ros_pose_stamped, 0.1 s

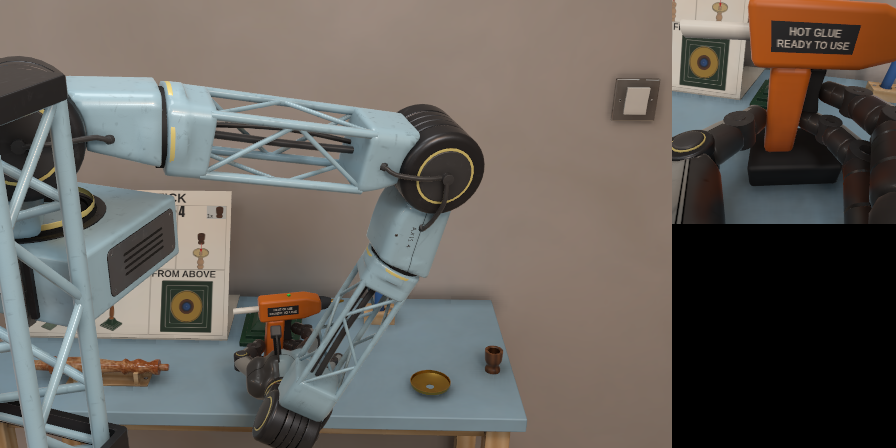R 538 -80 73, 88 46 -12, 46 -89 0, 27, tips 0 -28 176, 30 41 178, 0 22 178, -30 114 165. Camera -658 -627 878, 87 31 -39, 34 -94 0
pose: {position: {x: 0.5382, y: -0.0802, z: 0.0728}, orientation: {x: -0.727, y: -0.179, z: -0.644, w: 0.158}}
gripper: {position: 0.0275}
thumb: {thumb_x: 0.0000, thumb_y: -0.0284, thumb_z: 0.1756}
index: {index_x: 0.0303, index_y: 0.0406, index_z: 0.1778}
middle: {middle_x: 0.0000, middle_y: 0.0224, middle_z: 0.1781}
ring: {ring_x: -0.0303, ring_y: 0.1137, ring_z: 0.1654}

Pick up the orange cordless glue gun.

pose: {position: {x: 0.5382, y: -0.0806, z: 0.0729}, orientation: {x: -0.727, y: -0.179, z: -0.644, w: 0.158}}
gripper: {position: 0.0131}
thumb: {thumb_x: 0.0000, thumb_y: -0.0204, thumb_z: 0.1732}
index: {index_x: 0.0303, index_y: 0.0372, index_z: 0.1772}
middle: {middle_x: 0.0000, middle_y: 0.0159, middle_z: 0.1763}
ring: {ring_x: -0.0303, ring_y: 0.1057, ring_z: 0.1705}
